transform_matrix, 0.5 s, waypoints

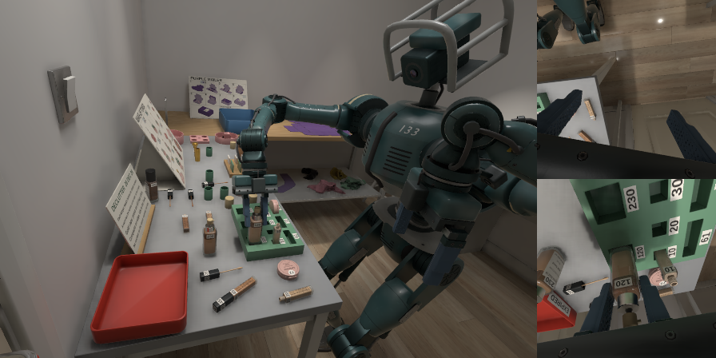R 483 24 896, 0 42 -91, -100 0 0, 34. L 310 330 1038, 0 0 -100, 34 94 0, 110. Base. Camera 669 584 1305, -31 -85 -43, -95 29 11
right matrix: -0.001 -1.000 -0.002 0.483 -0.906 0.001 0.423 0.024 -0.423 0.002 -0.906 0.896; gripper: 0.034
left matrix: -0.940 0.342 -0.001 0.310 0.342 0.940 -0.002 0.330 0.000 -0.002 -1.000 1.038; gripper: 0.110
base: 0.000 0.000 0.000

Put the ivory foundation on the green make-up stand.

right matrix: -0.002 -1.000 0.001 0.484 -0.907 0.002 0.422 0.024 -0.422 0.000 -0.907 0.884; gripper: 0.027
left matrix: -0.940 0.340 -0.001 0.310 0.340 0.940 0.000 0.330 0.001 -0.001 -1.000 1.037
base: 0.000 -0.001 -0.001
